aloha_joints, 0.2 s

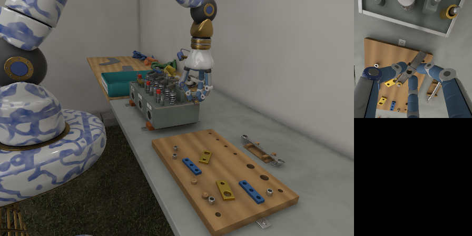R joints -13 26 -16 101 8 54 10, 521 3 130, 0 0 -100, 96 -27 0, 18, tips 0 -21 147, 13 8 146, -14 8 146. Torso joints 514. Base. Camera 163 -577 354, 41 82 -41, 90 -43 4
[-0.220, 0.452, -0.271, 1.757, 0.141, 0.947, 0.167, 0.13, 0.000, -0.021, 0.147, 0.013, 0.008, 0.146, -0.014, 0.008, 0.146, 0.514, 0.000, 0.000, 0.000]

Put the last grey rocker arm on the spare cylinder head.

[-0.196, 0.434, -0.190, 1.742, 0.097, 0.972, -0.097, 0.02, 0.000, -0.013, 0.144, 0.011, 0.001, 0.144, -0.013, 0.004, 0.145, 0.515, 0.000, 0.000, 0.000]
